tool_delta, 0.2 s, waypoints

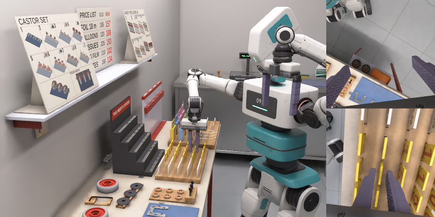R 156 739 1792, 0 100 0, -98 0 21, 22. L 415 364 1282, 0 100 0, 45 0 -89, 128. Base. Camera 807, 0 27 96, 100 1 0

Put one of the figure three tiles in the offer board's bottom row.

R500500510500500500500 L500500500 B500500500
